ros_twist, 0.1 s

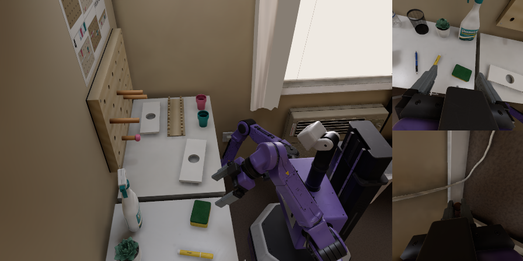R 347 -613 126, 3 -59 -80, -25 78 -58, 18. L 491 185 953, 71 0 -71, 0 -100 0, 94. Base. Camera 586 750 1723, -4 -74 -67, -100 6 -2

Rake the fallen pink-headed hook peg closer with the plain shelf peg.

right_twist: {linear: {x: -0.024, y: 0.037, z: -0.003}, angular: {x: 0.21, y: -0.20, z: -0.59}}
right_gripper: {position: 0.000}
left_twist: {linear: {x: 0.000, y: 0.000, z: 0.000}, angular: {x: 0.00, y: 0.00, z: 0.00}}
left_gripper: {position: 0.094}
cmd_vel: {linear: {x: 0.000, y: 0.000}, angular: {z: 0.00}}
